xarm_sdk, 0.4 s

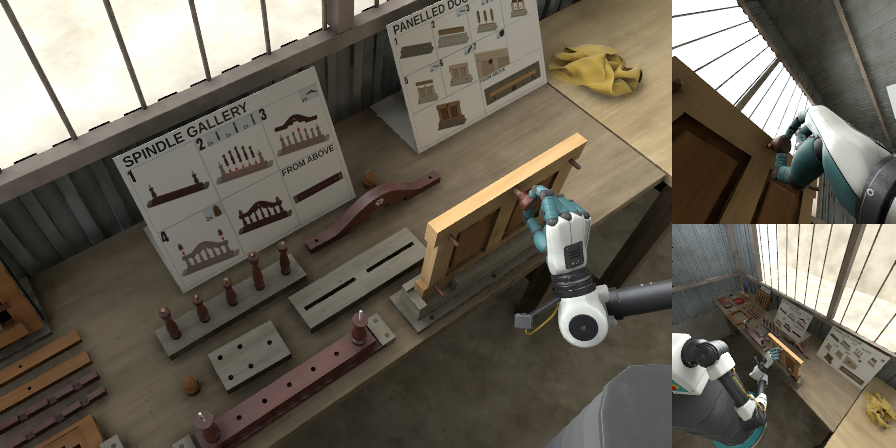R 231 -442 266, 51 -86 0, 0 0 100, 11, tips 17 28 107, 18 63 108, 7 45 63, -10 43 56, -22 42 51. Base. Camera 432 213 1051, 11 -57 -82, -98 -18 0
arm.set_servo_cartesian([231.0, -442.3, 265.8, 90.1, 0.1, 30.6])
arm.set_gripper_position(101)
arm.move_thumb(17.0, 27.6, 106.8)
arm.move_index(17.6, 63.4, 108.3)
arm.move_middle(6.7, 44.6, 62.8)
arm.move_ring(-9.7, 42.9, 56.1)
arm.move_little(-22.1, 41.9, 50.9)
base.move(0.0, 0.0, 0.0)

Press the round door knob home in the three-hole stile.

arm.set_servo_cartesian([235.0, -445.7, 265.8, 90.2, 0.0, 30.6])
arm.set_gripper_position(0)
arm.move_thumb(17.0, 38.5, 101.0)
arm.move_index(21.6, 45.6, 97.7)
arm.move_ring(-9.9, 42.2, 56.0)
arm.move_little(-21.8, 41.9, 50.8)
base.move(0.1, 0.1, 0.0)
